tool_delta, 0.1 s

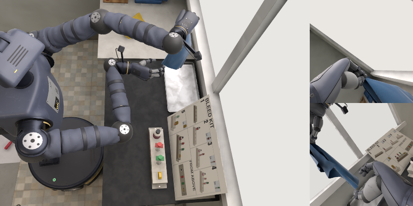R 117 933 672, 77 25 59, 63 -13 -77, 50, tips 15 14 124, 24 79 125, 6 79 125, -10 40 66, -21 39 59. L 217 716 724, 10 76 64, -52 59 -62, 0, tips 15 -48 122, 25 -51 126, 5 -36 119, -10 -43 56, -22 -42 51. Base. Camera 1995, 10 89 44, 99 -11 0

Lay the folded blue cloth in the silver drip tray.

R501497502497502500501t500500500i500500500m500500499r500500500l500500500 L500500500500500500501t502490495i496512495m500497502r500501501l501501500
